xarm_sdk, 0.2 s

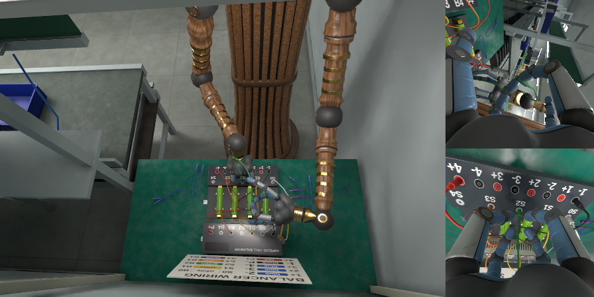R 512 -120 107, 23 5 -97, 55 82 17, 36, tips 0 -28 179, 27 0 178, 0 27 178, -27 0 178. L 693 -70 325, -26 -94 -21, 77 -34 54, 4, tips 0 11 162, 116 0 177, 1 -12 162, -116 0 177. Base. Camera 934 -63 1466, -39 -11 -92, -4 99 -10
right.set_servo_cartesian([512.0, -119.7, 106.7, 170.2, 9.2, 144.4])
right.set_gripper_position(157)
right.move_thumb(0.0, -28.4, 178.6)
right.move_index(27.3, 0.0, 178.4)
right.move_middle(0.3, 27.3, 178.3)
right.move_ring(-27.0, -0.2, 178.3)
left.set_servo_cartesian([693.1, -69.5, 324.6, 111.8, 54.7, 2.7])
left.set_gripper_position(19)
left.move_thumb(0.0, 11.5, 162.1)
left.move_index(115.6, -0.3, 177.1)
left.move_middle(1.0, -12.4, 161.6)
left.move_ring(-115.8, 0.1, 177.1)
base.move(0.0, 0.0, 0.0)

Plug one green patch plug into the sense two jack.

right.set_servo_cartesian([485.0, -125.7, 139.7, 170.3, 9.7, 144.9])
right.set_gripper_position(161)
right.move_thumb(0.0, -27.7, 178.5)
right.move_index(26.9, 0.0, 178.3)
right.move_middle(0.3, 26.4, 178.2)
right.move_ring(-26.7, -0.2, 178.1)
left.set_servo_cartesian([692.9, -69.7, 324.7, 111.9, 54.7, 2.8])
left.set_gripper_position(0)
left.move_thumb(0.0, -0.5, 152.1)
left.move_index(116.2, -0.3, 176.5)
left.move_middle(-2.1, 5.6, 147.6)
left.move_ring(-116.8, 0.1, 176.2)
